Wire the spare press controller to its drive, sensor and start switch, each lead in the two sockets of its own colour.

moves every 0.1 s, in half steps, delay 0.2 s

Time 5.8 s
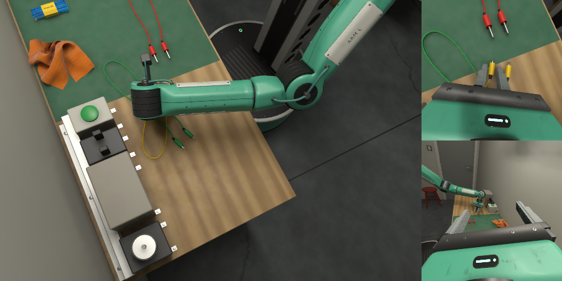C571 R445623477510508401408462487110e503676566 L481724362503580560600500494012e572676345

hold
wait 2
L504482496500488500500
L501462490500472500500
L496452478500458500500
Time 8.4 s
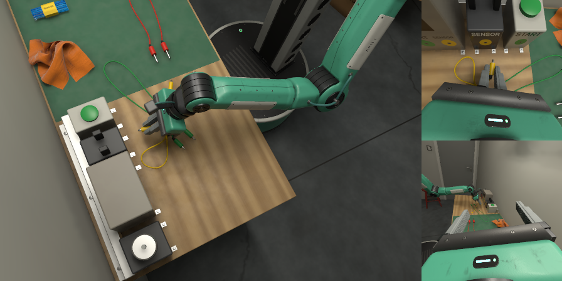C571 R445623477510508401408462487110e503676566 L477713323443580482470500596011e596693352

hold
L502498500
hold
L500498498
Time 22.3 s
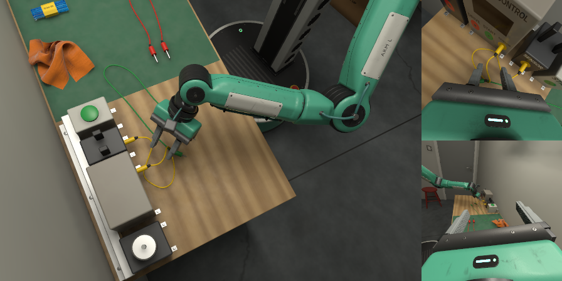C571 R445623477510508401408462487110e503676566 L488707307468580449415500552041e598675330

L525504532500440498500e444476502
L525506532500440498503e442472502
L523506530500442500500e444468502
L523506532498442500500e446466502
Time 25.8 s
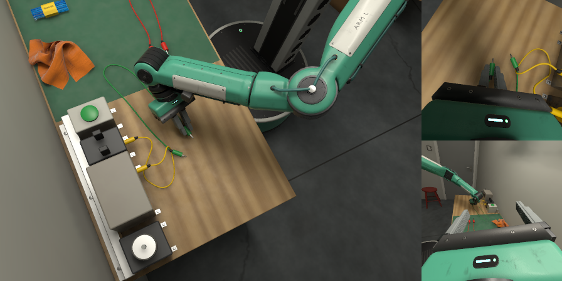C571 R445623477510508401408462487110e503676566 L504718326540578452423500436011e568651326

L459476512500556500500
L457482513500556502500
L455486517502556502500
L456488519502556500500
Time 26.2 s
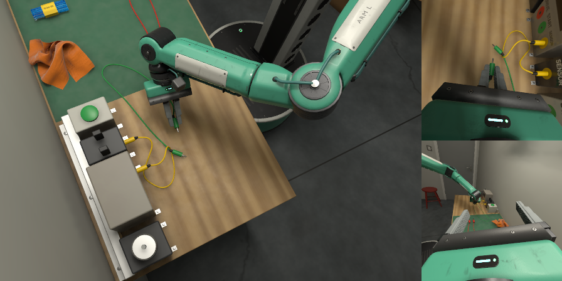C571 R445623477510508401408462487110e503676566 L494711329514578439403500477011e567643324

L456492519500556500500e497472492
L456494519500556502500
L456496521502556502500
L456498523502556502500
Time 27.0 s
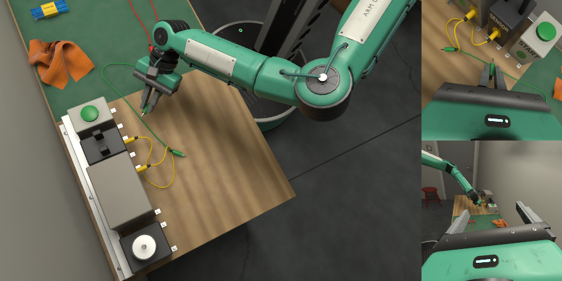C571 R445623477510508401408462487110e503676566 L475710338467578447415500553011e567635321

L463512508502556502500e507484491
L470512501502546502500e505488493
L480510498502536502500
L490504497500520502500
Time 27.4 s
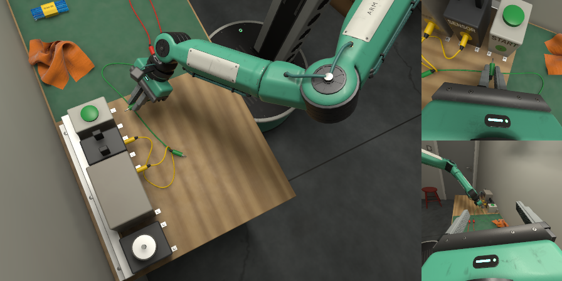C571 R445623477510508401408462487110e503676566 L465712340447578467447500585011e569632318

hold
L502498500500500500500
hold
hold
L489500495
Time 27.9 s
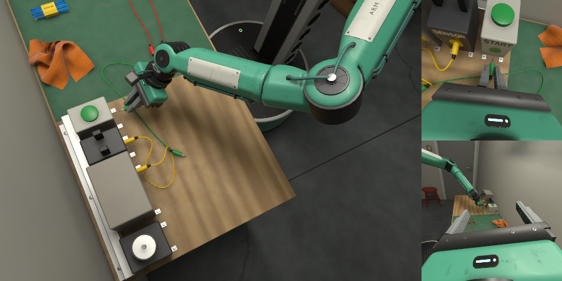C571 R445623477510508401408462487110e503676566 L463713339444578472455500589011e570631318

L477502490500502500500
L477502490
L483498492
L485496492
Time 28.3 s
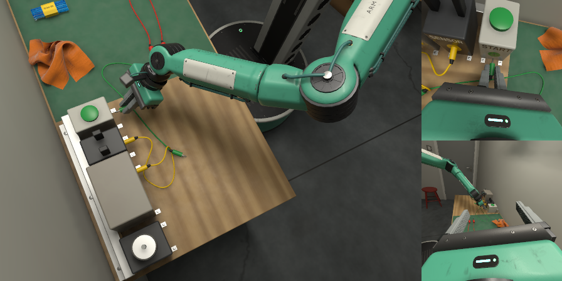C571 R445623477510508401408462487110e503676566 L460714338444578473456500590011e568631319

L481496490
L474498485
L479500488
L485500492
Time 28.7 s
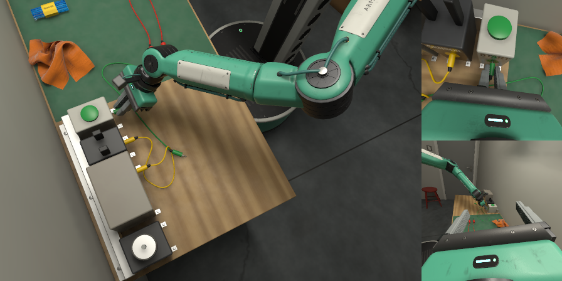C571 R445623477510508401408462487110e503676566 L456713336444578473456500590011e566632320

L487500491
hold
hold
L498500496498500502500
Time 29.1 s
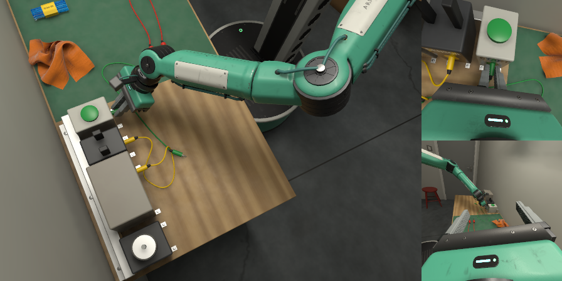C571 R445623477510508401408462487110e503676566 L455713336445579473456500590011e564632321

L504500500e502496498
L506498501
hold
hold
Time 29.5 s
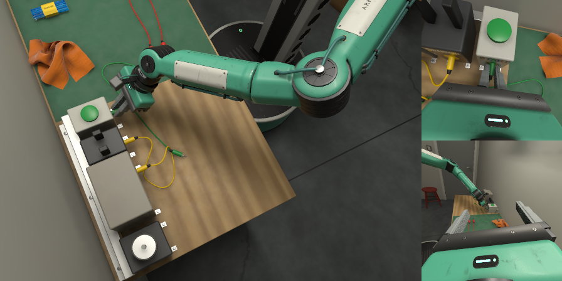C571 R444623477510508401408462487110e503676566 L455713336445578472456500590011e564631321

hold
hold
L504498502500500500516
hold
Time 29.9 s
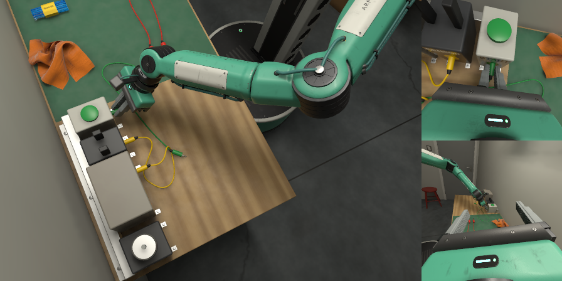C571 R445623477510508401408462487110e503676566 L455713336444578472456500590011e565631321

hold
hold
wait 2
L523480506500494500500
L543460510500486500505
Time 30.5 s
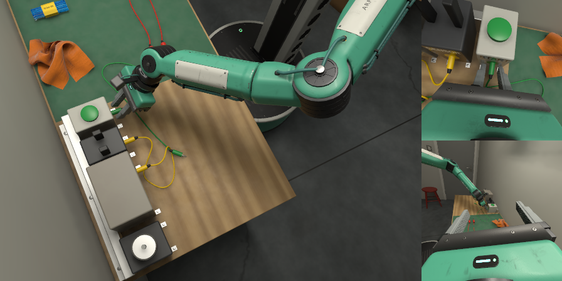C571 R445623477510508401408462487110e503676566 L456714336444578472456500590027e565631321

L554452500502468498500
L557456490502452498504e505486493
L554466482502442498500e496492500
L550474479502440498503e490498505
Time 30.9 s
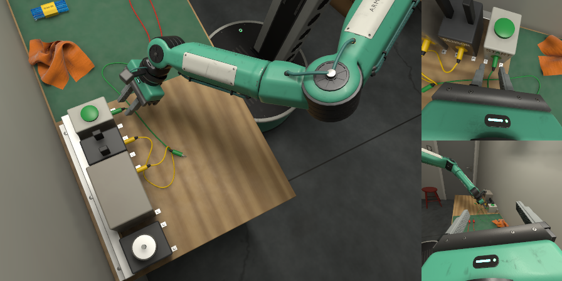C571 R445623477510508401408462487110e503676566 L463707337448579466445500584032e569629318

L546482477502440496500
L544484477504440496503
L540488478504442498500
L538494476502442498500
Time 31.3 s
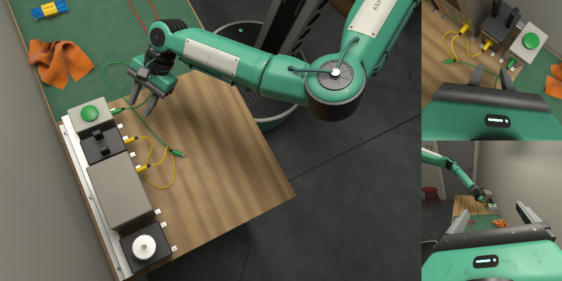C571 R445623477510508401408462487110e503676566 L473701333468580450416500553039e568628318

L536498476502442498500
L534500476502442500504
L532504477502442500500
L530508477502442500500e487514513
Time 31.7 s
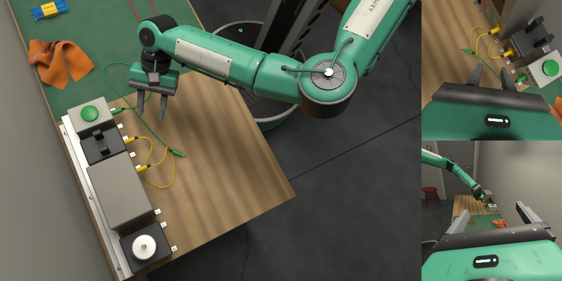C571 R445623477510508401408462487110e503676566 L481700328493582443401500512042e566630320

L526510477504442502500
L526512477502444502500
L526516477502444502500
L522518478502442502500
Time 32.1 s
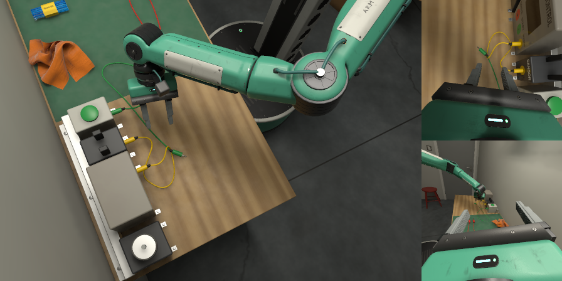C571 R445623477510508401408462487110e503676566 L487702323517584448405500469046e563634323

L520522478502442502500
L518522478502442502500
L516524476502444504500
L516524478500444504500
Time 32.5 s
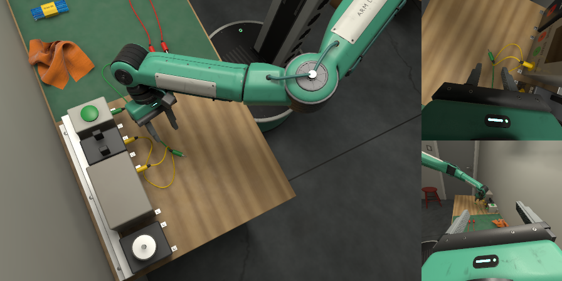C571 R445623477510509401408462487110e503676566 L491706318536585461426500432046e561639326

L514520480500452502500
L511516487500464502500
L505506493500480502500
L504500498
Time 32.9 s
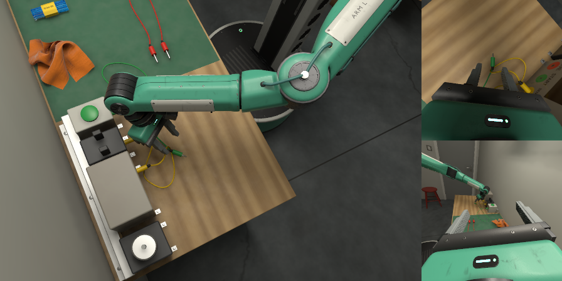C571 R445623477510509401408462487110e503676566 L494712314547586480459501409046e559643329

hold
hold
L509518491500500502488
L516538482
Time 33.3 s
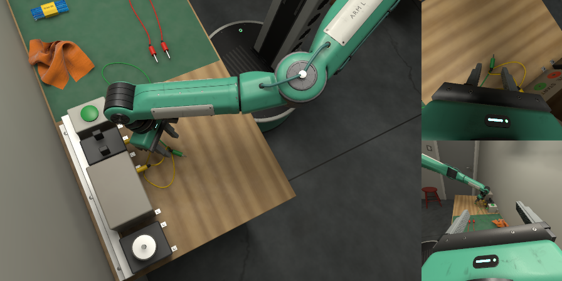C571 R445623477510508401408462487110e503676566 L495713313548586484468500405046e559644330

L516542482
L513536489
L510528495
L510522497
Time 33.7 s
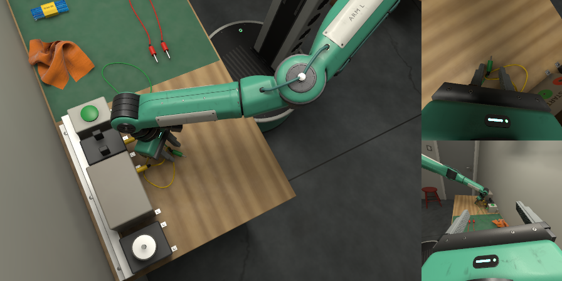C571 R445623477510509401408462487110e503676566 L497721309547587484468500405034e560647331

L508514499
hold
hold
L506504499500500500465
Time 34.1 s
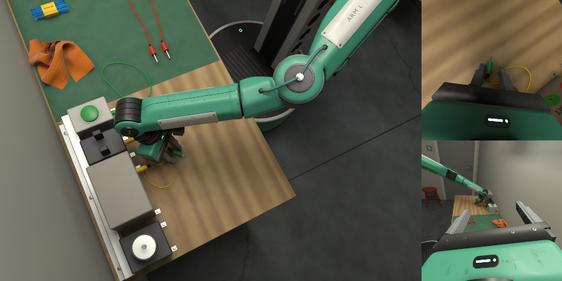C571 R445623477510508401408462487110e503676566 L498724309547587484468500405034e560648331

hold
hold
hold
hold
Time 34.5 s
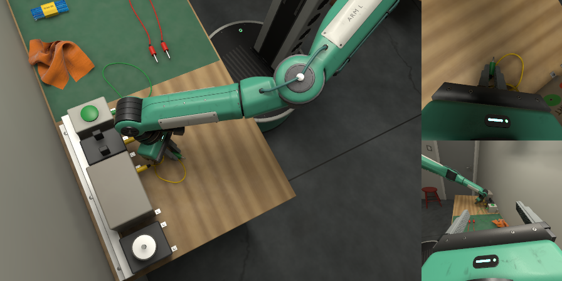C571 R445623477510508401408462487110e503676566 L498724309547587484468500405012e560648331

L504504500
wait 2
L502492498500514500500
L500480496500530500500
L497472490500542500500
L497472488500550500500
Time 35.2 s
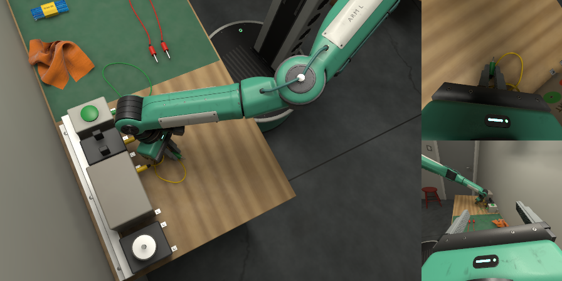C571 R445623477510508401408462487110e503676566 L498723309546587480461500408011e561648330

L496478484500554500500
L496482482500556498500
L496486480500556498500
L496488480500556500500
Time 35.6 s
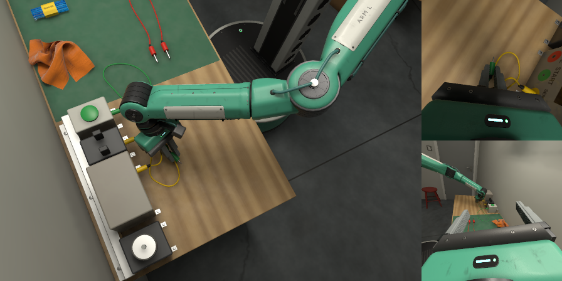C571 R445623477510508401408462487110e503676566 L496718306536586464430500429011e565644325

L496492482500554500500
L498492482500554500500
L496492482500556502500
L496494482500556502500
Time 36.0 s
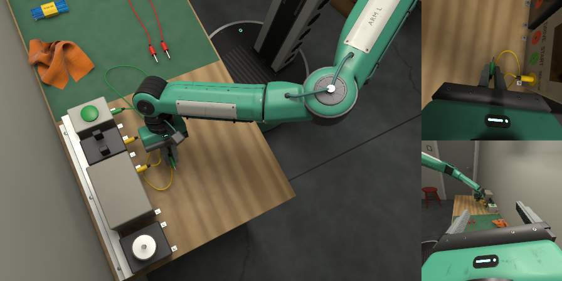C571 R445623477510508401408462487110e503676566 L495716302517586451405500468011e573639318

L496496482500556500500
L496496482500556500500
L496496482498556502500e538476478
L496496484498554502500e538476480
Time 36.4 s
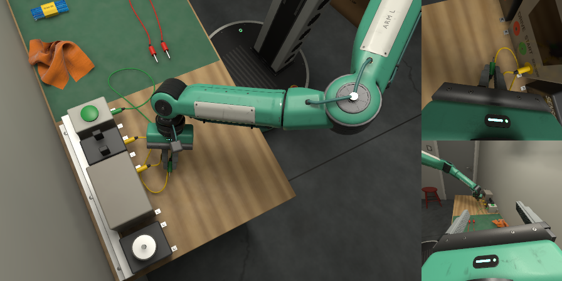C571 R445623477510508401408462487110e503676566 L493715298495586448401500510011e583636313

L496496484500554502500
L497498486500556500500
L497498486500556500500
L497498486500556502500
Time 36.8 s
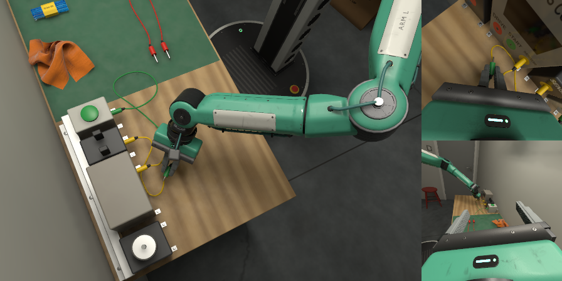C571 R445623477510508401408462487110e503676566 L492714295474585454413500549011e591631309

L499498486500556502500
L501498488500554502500
L499496490500546502500e517484494
L499496492500536502500e508482495
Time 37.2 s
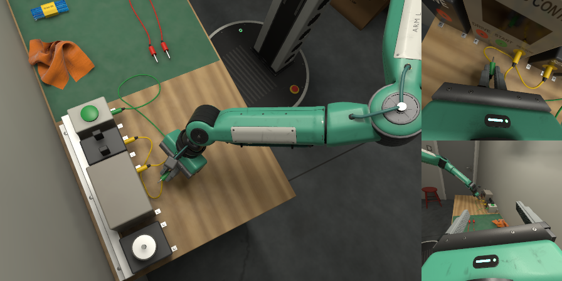C571 R445623477510508401408462487110e503676566 L491714292459585466436500577011e598629307

L500498498500520500500
hold
L502496500
hold
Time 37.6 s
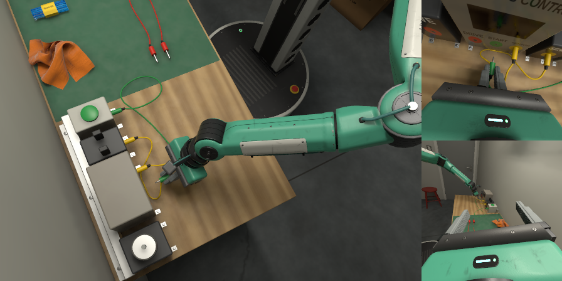C571 R445623477510508401408462487110e503676566 L491714291452584476455500589011e600626306

L502498498
L489498495
L477498488
L472496487
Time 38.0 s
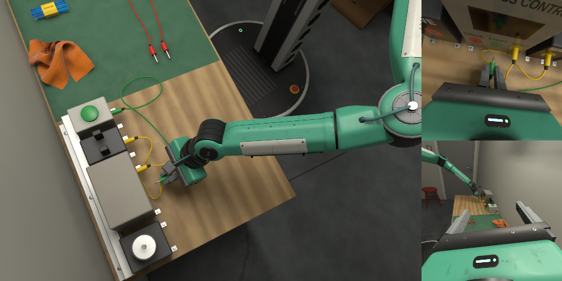C571 R445623477510508401408462487110e503676566 L491714290452584476454500589011e600626306

L477496488
L483496492
L487498493
L487498493
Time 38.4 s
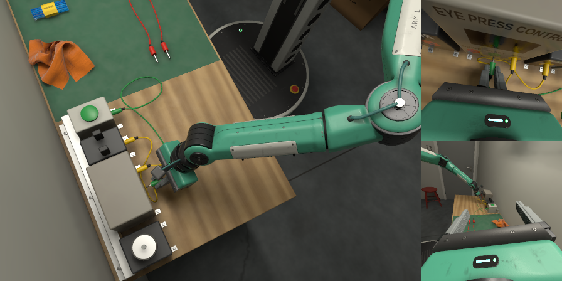C571 R445623477510509401408462487110e503676566 L485714288452585476454500589011e595627307

L483498490
L479496488
L479496488
L481498488
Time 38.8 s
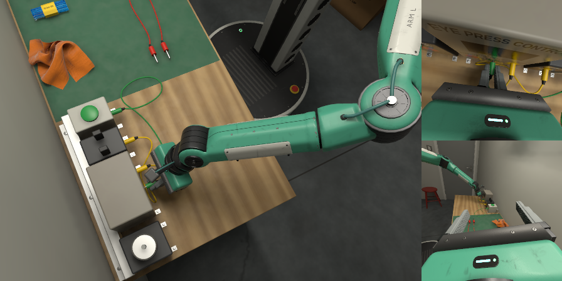C571 R445623477510508401408462487110e503676566 L482714286453585476454500589011e592628308

hold
hold
L498496496
L504496500496498504500
L506496501
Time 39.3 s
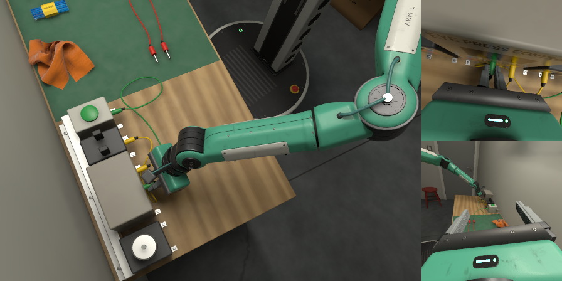C571 R445623477510508401408462487110e503676566 L481714286453585476454500589011e590628309

L504496502
hold
hold
L504496502500500500516
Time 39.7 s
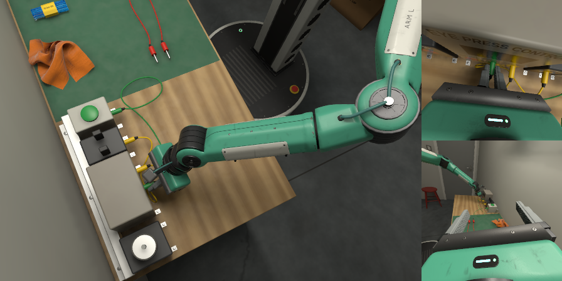C571 R445623477510509401408462487110e503676566 L481714286452584475454500589011e591628308

hold
hold
hold
hold
